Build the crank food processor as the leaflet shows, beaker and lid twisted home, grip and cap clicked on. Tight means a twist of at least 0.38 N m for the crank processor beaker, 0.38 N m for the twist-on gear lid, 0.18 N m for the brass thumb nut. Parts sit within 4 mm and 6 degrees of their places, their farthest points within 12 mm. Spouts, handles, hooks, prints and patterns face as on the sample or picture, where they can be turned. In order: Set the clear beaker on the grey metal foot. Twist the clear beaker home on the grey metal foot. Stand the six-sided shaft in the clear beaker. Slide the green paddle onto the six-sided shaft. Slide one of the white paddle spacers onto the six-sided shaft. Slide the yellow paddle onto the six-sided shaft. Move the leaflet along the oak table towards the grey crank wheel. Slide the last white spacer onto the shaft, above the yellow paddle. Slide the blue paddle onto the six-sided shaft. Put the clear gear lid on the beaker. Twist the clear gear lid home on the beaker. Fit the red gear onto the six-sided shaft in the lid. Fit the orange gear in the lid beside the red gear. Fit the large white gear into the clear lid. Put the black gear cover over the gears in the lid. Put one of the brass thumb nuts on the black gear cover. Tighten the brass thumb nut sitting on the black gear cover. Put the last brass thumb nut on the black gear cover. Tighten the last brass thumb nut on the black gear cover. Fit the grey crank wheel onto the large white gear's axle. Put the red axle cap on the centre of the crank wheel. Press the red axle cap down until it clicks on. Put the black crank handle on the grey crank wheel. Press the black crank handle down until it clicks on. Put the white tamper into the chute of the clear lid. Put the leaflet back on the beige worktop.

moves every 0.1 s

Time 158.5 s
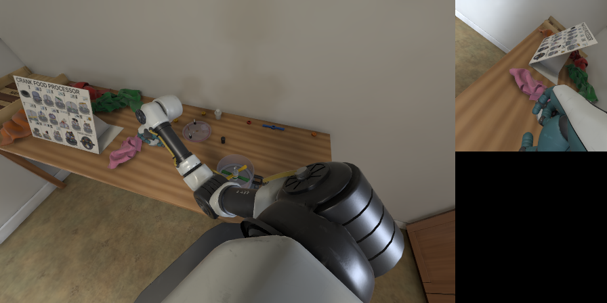C553 R425638360498600496404499528019t517523606i517571608m506544574r490540566l479539560e492618296 E457553

hold
hold
hold
hold
hold
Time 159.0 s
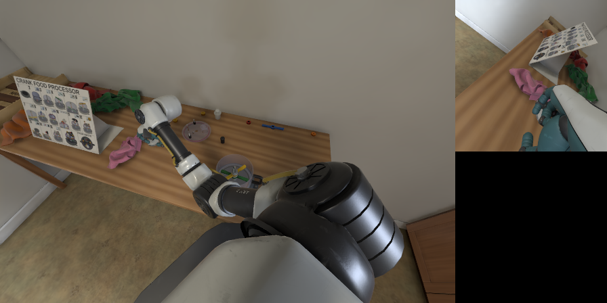C553 R424638360498600496404499528019t517523606i517571608m506544574r490540566l479539560e491617297 E457553

hold
hold
R502499499500501500500t500499500i500501500
R511501504499505500500t500498500i500502500
R522503509499511501500
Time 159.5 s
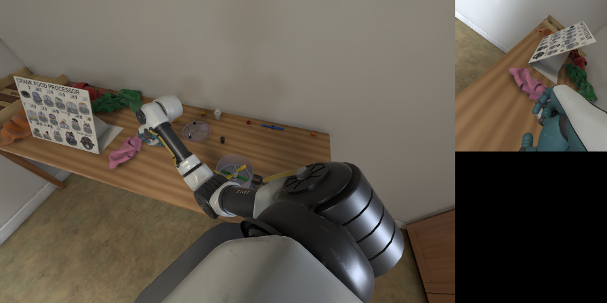C553 R426639361498600495405499530021t517522606i517571608m506544574r490540566l479539560e492618297 E457553

R532504512498515501500
R538505514498518501500
R539505515498519501500
R539505515498519501500
R539505515498519501500
